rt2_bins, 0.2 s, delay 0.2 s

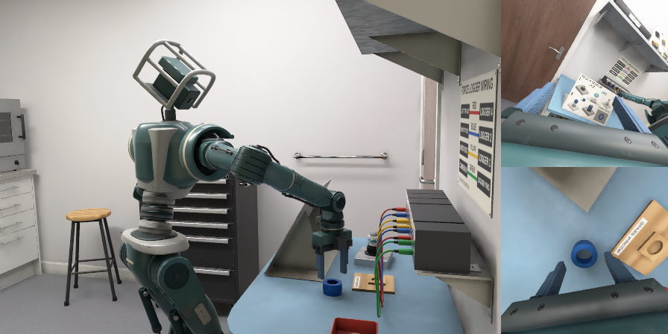R 249 -544 64, 0 0 -100, 99 -15 0, 72. L 406 259 392, 46 -89 -7, -81 -45 36, 110. Base. Camera -671 -1395 528, 59 80 -12, 80 -60 -3

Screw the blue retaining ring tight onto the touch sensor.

0 128 128 115 128 128 128 110 128 128 128 128 128 128 0 128 128 128
